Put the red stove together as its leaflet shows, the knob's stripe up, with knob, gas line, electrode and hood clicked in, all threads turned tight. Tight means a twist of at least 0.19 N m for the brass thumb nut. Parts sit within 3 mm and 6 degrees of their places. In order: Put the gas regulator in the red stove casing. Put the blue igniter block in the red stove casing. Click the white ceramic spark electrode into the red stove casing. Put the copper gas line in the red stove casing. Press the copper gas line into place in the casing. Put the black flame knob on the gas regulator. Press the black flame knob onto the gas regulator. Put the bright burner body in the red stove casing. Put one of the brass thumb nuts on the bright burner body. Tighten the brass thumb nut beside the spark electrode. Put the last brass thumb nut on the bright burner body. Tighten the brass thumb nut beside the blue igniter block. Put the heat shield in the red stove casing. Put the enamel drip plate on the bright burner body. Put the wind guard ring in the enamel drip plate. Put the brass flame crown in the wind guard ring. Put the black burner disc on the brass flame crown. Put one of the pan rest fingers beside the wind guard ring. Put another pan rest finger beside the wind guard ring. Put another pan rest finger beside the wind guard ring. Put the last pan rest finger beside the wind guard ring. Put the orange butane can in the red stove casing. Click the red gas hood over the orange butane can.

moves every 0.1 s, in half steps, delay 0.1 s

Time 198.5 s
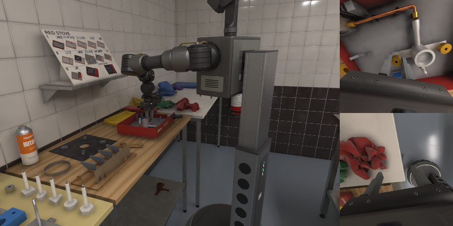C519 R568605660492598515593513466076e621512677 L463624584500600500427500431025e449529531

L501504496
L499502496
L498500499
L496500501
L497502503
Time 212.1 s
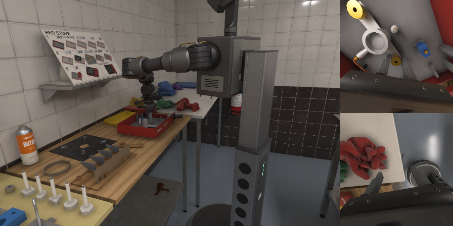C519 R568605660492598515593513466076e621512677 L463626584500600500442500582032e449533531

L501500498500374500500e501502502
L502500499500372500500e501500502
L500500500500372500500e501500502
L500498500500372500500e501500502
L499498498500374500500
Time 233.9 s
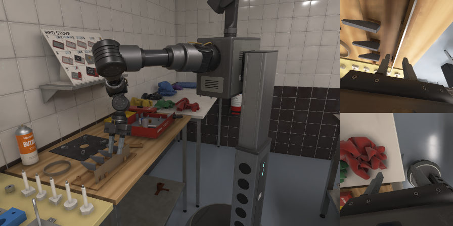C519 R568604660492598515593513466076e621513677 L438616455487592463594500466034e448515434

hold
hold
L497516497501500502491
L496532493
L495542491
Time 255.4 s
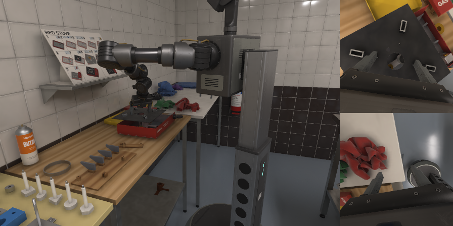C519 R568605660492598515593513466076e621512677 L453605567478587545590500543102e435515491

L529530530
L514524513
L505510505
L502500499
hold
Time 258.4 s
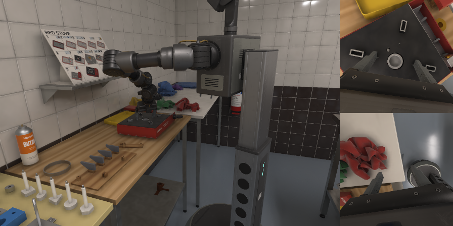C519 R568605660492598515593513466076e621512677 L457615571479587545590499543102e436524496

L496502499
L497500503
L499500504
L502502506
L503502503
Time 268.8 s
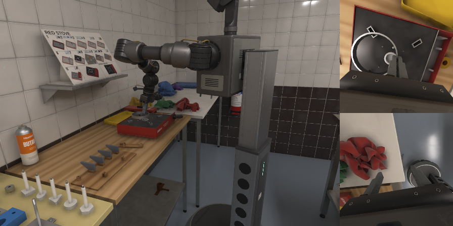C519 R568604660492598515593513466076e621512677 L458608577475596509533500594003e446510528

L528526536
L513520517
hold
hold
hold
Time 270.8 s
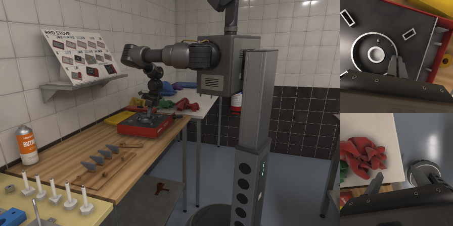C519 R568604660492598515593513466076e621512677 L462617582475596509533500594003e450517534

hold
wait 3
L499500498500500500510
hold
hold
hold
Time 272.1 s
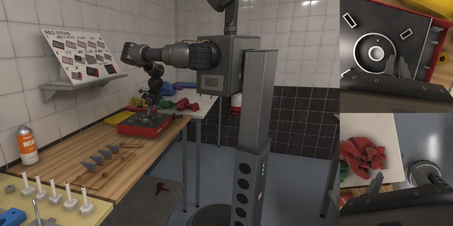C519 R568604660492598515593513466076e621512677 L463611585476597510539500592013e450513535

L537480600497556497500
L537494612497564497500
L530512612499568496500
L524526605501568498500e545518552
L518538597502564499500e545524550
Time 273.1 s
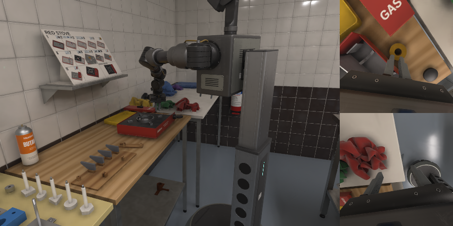C519 R568605660492598515593513466076e621512677 L474623629495597525598500522013e473524559

L501534520502512501500
hold
hold
hold
hold
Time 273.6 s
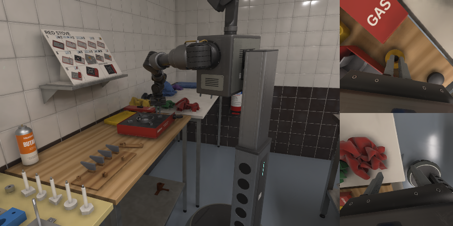C519 R568605660492598515593513466076e621512677 L475627632496596526599500516013e476528560

L498500499500500500540
L499500498500500500540
L500500500500500500540
L500500500500500500540
L500500500500500500537
hold
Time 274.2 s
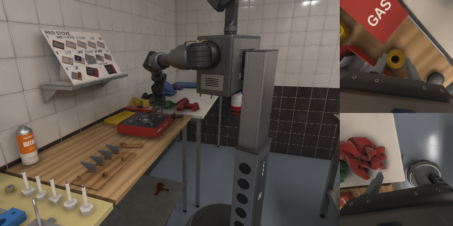C519 R568605660492598515593513466076e621512677 L474627632496596526599500516063e476528560

hold
hold
hold
L499508498e497516497
L497520497499498498500
L497526497
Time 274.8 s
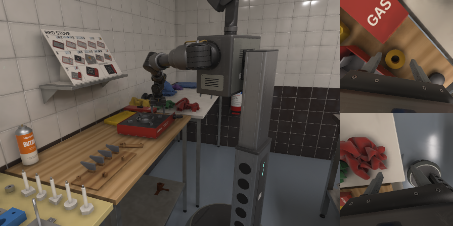C519 R568605660492598515593513466076e621512677 L474629632496596526599500517078e476531560

L498524499
L500514500
Le502512499
hold
L500500500
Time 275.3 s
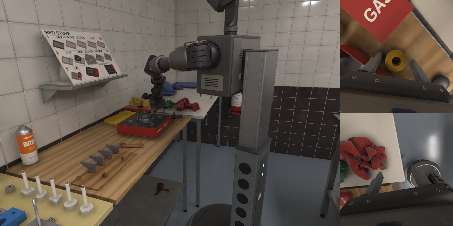C519 R568604660492598515593513466076e621512677 L474632632496597526599499517078e477534560

hold
L500500500500500500460
L500500500500500500460
L500500500500500500460
L500500500500500500460
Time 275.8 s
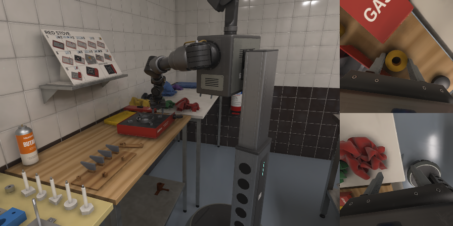C519 R568605660492598515593513466076e621512677 L474632632496597526599499517056e477534560

L499500498500500500490
L499500498500500500490
L499490498500500500490
L500466500500500500490
L499436496500498500500
L498410486500496500500
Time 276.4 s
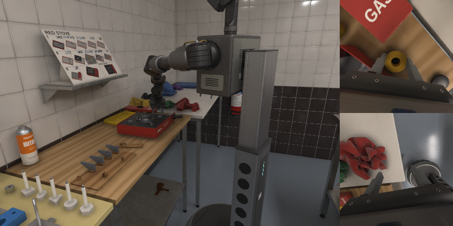C519 R568605660492598515593513466076e621512677 L474628632496596526599500517054e474530559

L493398467500492500500
L485396438498484501500
L479412406498474499500
L470438382498460499500
L464464369498454499500
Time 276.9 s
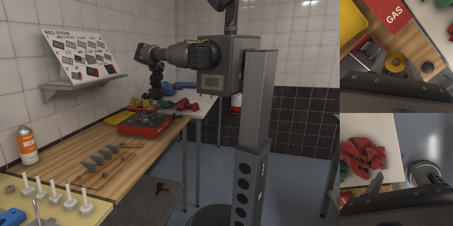C519 R568605660492599515593513466076e621512677 L471606618492597525595500531054e458512545

L461488363498456501500e434484410
L461502365498464501500e439490407
L463514371498472501500e446500407
L466516383500478500500e456502415
L470518398500484500500
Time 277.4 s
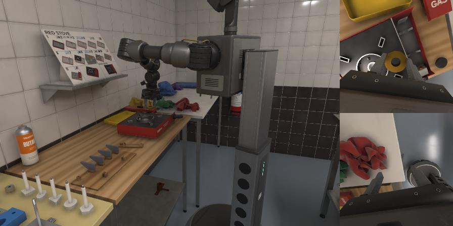C519 R568605660492598515593513466076e621512677 L462604587485597521581500558054e444510523

L477520415500488500500
L484526442498492501500
L490528463
L496518485
hold
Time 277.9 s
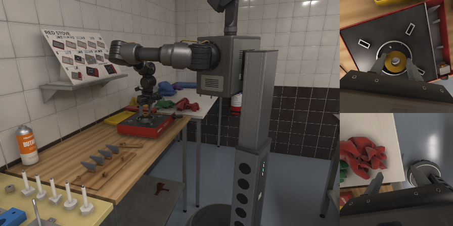C519 R568604660492598515593513466076e621512677 L457610570483597519576501565054e440514512

hold
hold
L502500499499500498500
L500504500496500495500
L500508500494500493500
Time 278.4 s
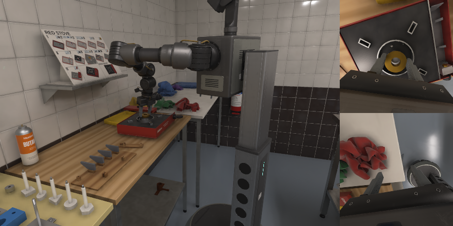C519 R568605660492598515593513466076e621512677 L457611570484597518576500564054e440514513

L498508501492500492500
L500508500492500492500
L498508501492498492500
L500508500494500493500
L500508500
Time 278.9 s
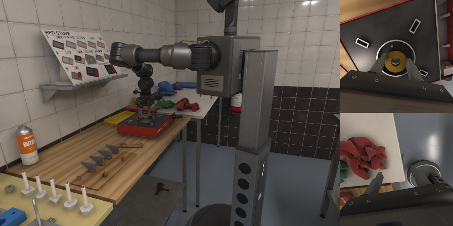C519 R568605660492598515593513466076e621512677 L457613571490599512576500565054e440515514

L499510498498500499500
L499510498
L499508498
L500508500
L500498500
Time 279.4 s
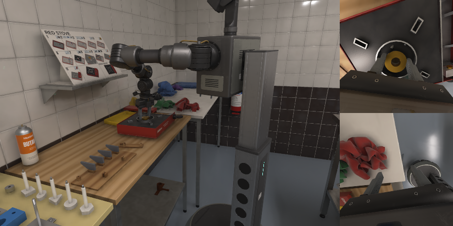C519 R568605660492598515593513466076e621512677 L457615571491599511576500565054e440517515

hold
L500498500
hold
hold
hold
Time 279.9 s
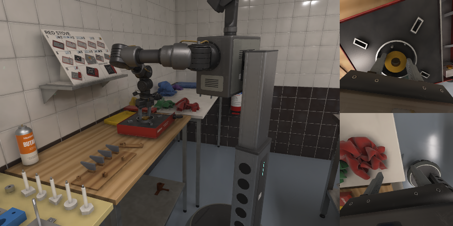C519 R568605660492598515593513466076e621512677 L457615571491599511576500565054e440517515

hold
L500500500
L499502502502500501500
L497502503
L497504503502500501500
L498502501502500501500
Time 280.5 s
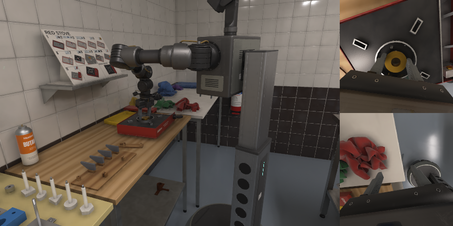C519 R568605660492598515593513466076e621512677 L456616571490599512576500565054e440517515

L498502501
L500502500503500503500
L500502500505500505500
L500502500505500505500
L500502500505500505500
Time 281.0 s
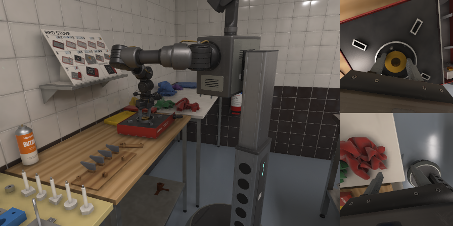C519 R568605660492598515593513466076e621512677 L456616571488598515576500565054e440518514

L500502500505500505500
L500502500505500505500
L499502498505500503500
L501502498505500503500
hold
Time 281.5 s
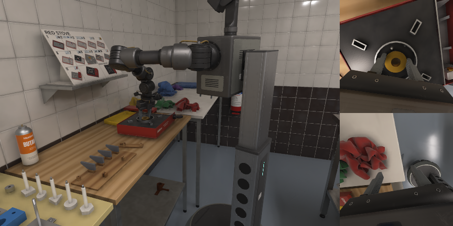C519 R568605660492598515593513466076e621512677 L456617571484597520576499565054e439519512

L500502500501500502500
L500502500
hold
hold
L500500500500500500510
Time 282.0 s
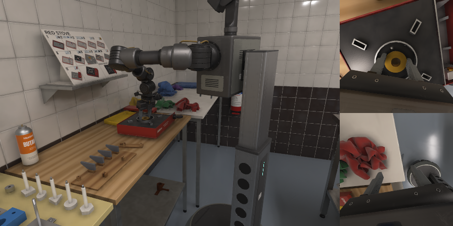C519 R568605660492598515593513466076e621512677 L456617571483596520576499565054e439519512

hold
hold
hold
L502488501
L509470502500502500500
L526458514498512499500
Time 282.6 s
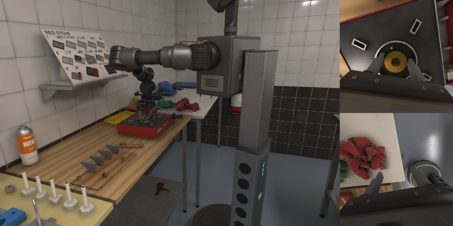C519 R568605660492598515593513466076e621512677 L457615571483596520576499565064e439518512

L551460536497524497500
L574466561497536497500
L593472576497544497500
L599476583497550497500e545480589
L602482586498556499500
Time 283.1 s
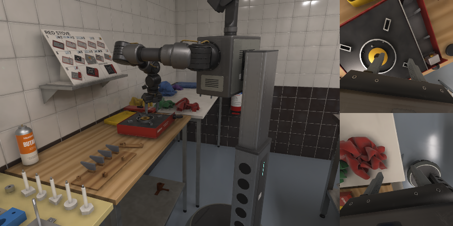C519 R568605660492598515593513466076e621512677 L472607583491597522590499543064e446512527

L600492587500558500500
L598508587502556499500
L592526587502552499500
L588544588502548499500
L577554585504542501500
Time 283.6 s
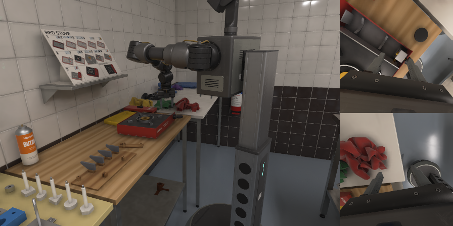C519 R568604660492598515593513466076e621512677 L496608605502597523600499497064e461516549

L567560577504536501500e569544564
L556558568504530501500
L544554556504524501500
L534550543504518501500
L523548531502512501500
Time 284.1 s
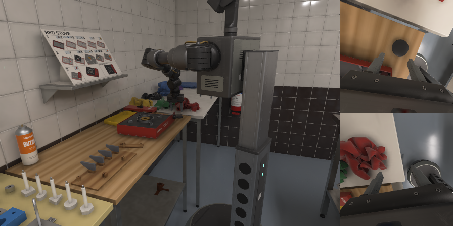C519 R568605660492598515593513466076e621512677 L511622622508597524595500470064e477526561

L513536519502508499500
L505518509
hold
hold
hold
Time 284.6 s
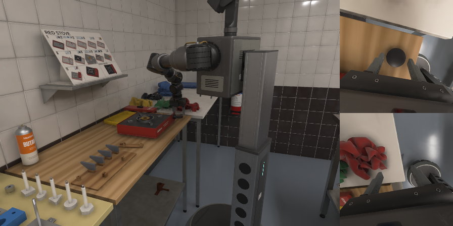C519 R568605660492598515593513466076e621512677 L514628626509597524594500465064e480530563

L500500500500500500514
hold
hold
hold
L499500498
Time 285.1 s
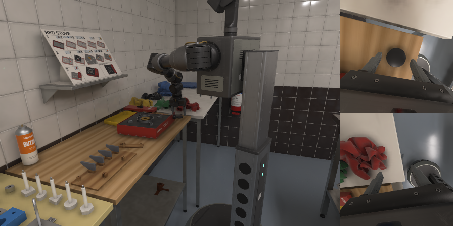C519 R568605660492598515593513466076e621512677 L514628626509597524594500465078e480530563

L499510498500498500500
L499520498
L500524500
L500518500
L500512500
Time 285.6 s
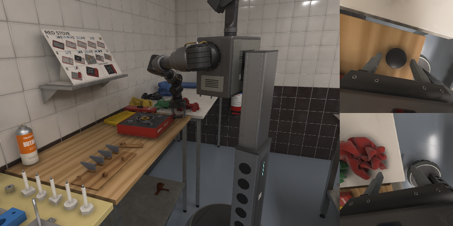C519 R568605660492598515593513466076e621512677 L514632626509597524594500466078e481533563

hold
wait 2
L500498500500500500460
L500498500500500500460
L500500500500500500460
L499500498500500500460
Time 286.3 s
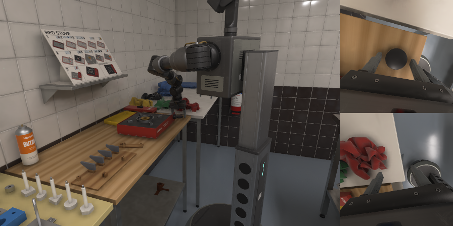C519 R568605660492598515593513466076e621512677 L514633626509597524594500466064e481533563

L499500498500500500460
L499500498500500500490
L498486501500500500490
L498462499500500500490
L490434494500494500500
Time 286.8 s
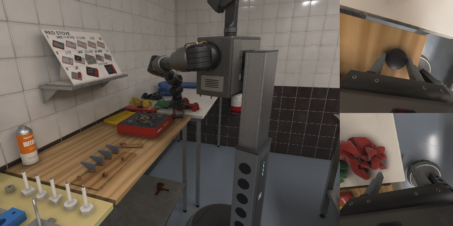C519 R568605660492598515593513466076e621512677 L514631626509597524594500466057e480531563

L479416483500488500500
L457410464500476500500
L433410446500466500500
L417424429498456499500
L407440415498450499500
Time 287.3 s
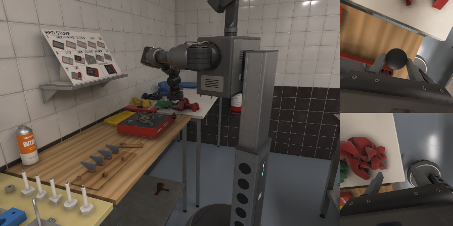C519 R568605660492598515593513466076e621512677 L504611618504597526599500483057e466517553

L404458406498446501500
L404476400499444502500
L408490397497444503500
L407500393498446501500
L408506397498450501500
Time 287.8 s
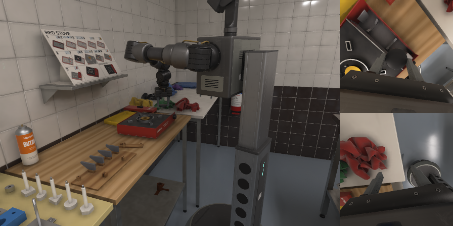C519 R568605660492598515593513466076e621512677 L481603595492597524596501529057e449512533

L412510404500454500500
L422512418500460500500
L428514426501466502500
L445518442501474502500
L463526462500482500500e486516462
